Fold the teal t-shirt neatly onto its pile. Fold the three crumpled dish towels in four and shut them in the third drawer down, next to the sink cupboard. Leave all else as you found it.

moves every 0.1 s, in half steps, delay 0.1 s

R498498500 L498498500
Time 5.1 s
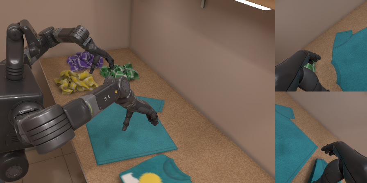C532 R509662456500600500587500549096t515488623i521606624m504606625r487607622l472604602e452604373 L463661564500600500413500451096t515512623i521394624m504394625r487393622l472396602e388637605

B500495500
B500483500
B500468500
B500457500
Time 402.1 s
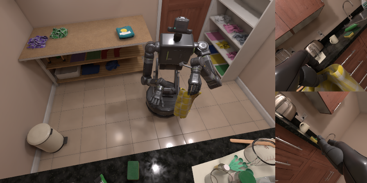C553 R525742390475569433477428435000t564595579i523580605m505585611r487578606l468568591e513774494 L580699395488587452520550584000t516462625i519447626m504447625r488454621l472451609e648726441

B529435533
B528437532
B527438532
B525442530
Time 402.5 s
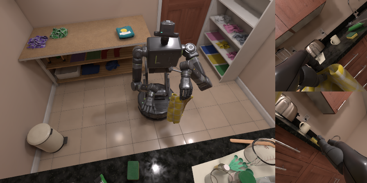C553 R511742375482569430483428433000t564595579i523580605m505585611r487578606l468568591e488774476 L565699385493587451512550586000t516462625i519447626m504447625r488454621l472451609e628726438

B524444528
B522448526
B521451525
B519456522
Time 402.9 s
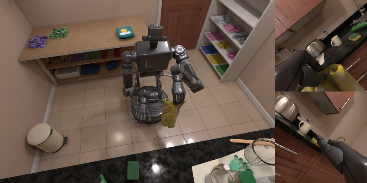C553 R500742361488570429489428431000t564595579i523580605m505585611r487578606l468568591e469774460 L553699376497587450504550587000t516462625i519447626m504447625r488454621l472451609e611726434

B517461520
B514466517
B512471515
B510476512
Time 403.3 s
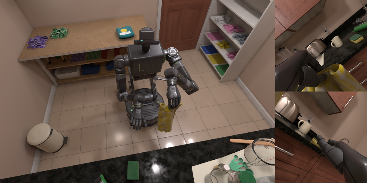C553 R494742351492570429493428431000t564595579i523580605m505585611r487578606l468568591e456774447 L546699369500587450499550587000t516462625i519447626m504447625r488454621l472451609e600726430

B508482509
B505488506
B502494503
hold
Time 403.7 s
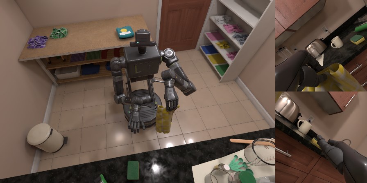C553 R491742346494570428495428431000t564595579i523580605m505585611r487578606l468568591e450774440 L543699366501587450497550587000t516462625i519447626m504447625r488454621l472451609e594726428

hold
hold
hold
hold
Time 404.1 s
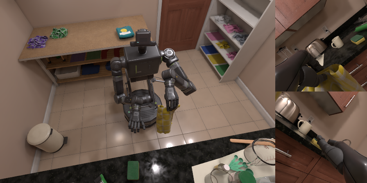C553 R491742347494569428495428431000t564595579i523580605m505585611r487578606l468568591e449774440 L543699366501587450497550587000t516462625i519447626m504447625r488454621l472451609e594726428

hold
hold
hold
hold
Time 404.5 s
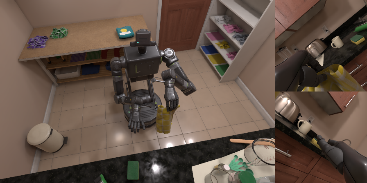C553 R491742346494569428495428431000t564595579i523580605m505585611r487578606l468568591e449774440 L543699366501587450497550587000t516462625i519447626m504447625r488454621l472451609e594726428

hold
hold
hold
hold
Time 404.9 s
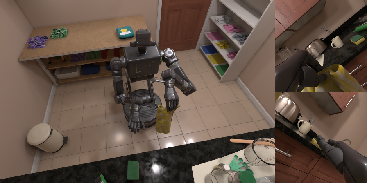C553 R491742346494569428495428431000t564595579i523580605m505585611r487578606l468568591e449774440 L543699366501587450497550587000t516462625i519447626m504447625r488454621l472451609e594726428

hold
hold
hold
hold
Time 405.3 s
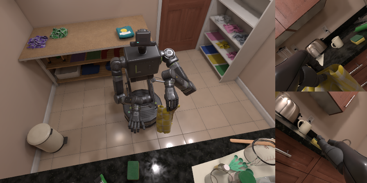C553 R491742346494569428495428431000t564595579i523580605m505585611r487578606l468568591e449774440 L543699366501587450497550587000t516462625i519447626m504447625r488454621l472451609e594726428

hold
hold
Rt508489508i499503507m500501502
Rt511460527i499512517m500505506r500502504l500503504
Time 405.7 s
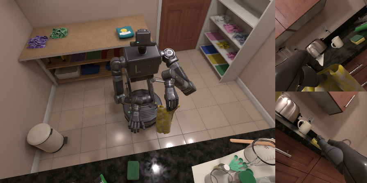C553 R491742346494569428495428431000t565595580i523580606m505585611r487578606l468568591e449774440 L543699366501587450497550587000t516462625i519447626m504447625r488454621l472451609e594726428

Rt492430540i498521517m500510510r500514512l502512512
Rt452413535i499520509m499517511r501523514l503525513
Rt448435518i499510502m499512507r501522509l503529506
Rt460465502r501510503l502519499
